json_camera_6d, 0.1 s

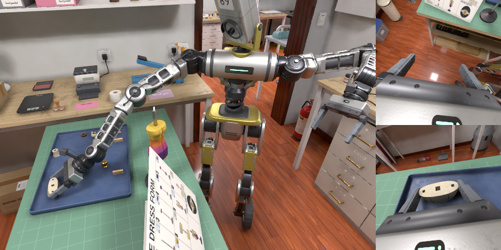R -527 241 936, -79 62 -1, -41 -51 76, 89. L 475 24 793, -51 85 10, -44 -36 82, 110. Base. Camera 751, 0 -83 -56
{"right": {"position": [-0.527, 0.241, 0.936], "rotation": [-0.462, -0.600, -0.653, -0.408, -0.511, 0.757], "gripper": 0.089}, "left": {"position": [0.475, 0.024, 0.793], "rotation": [-0.737, -0.377, -0.561, -0.442, -0.360, 0.822], "gripper": 0.110}, "base": [0.000, 0.000, 0.000]}

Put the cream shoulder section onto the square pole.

{"right": {"position": [-0.527, 0.213, 0.918], "rotation": [-0.470, -0.590, -0.656, -0.408, -0.514, 0.754], "gripper": 0.086}, "left": {"position": [0.476, 0.024, 0.794], "rotation": [-0.737, -0.377, -0.561, -0.442, -0.360, 0.822], "gripper": 0.110}, "base": [0.000, 0.000, 0.000]}
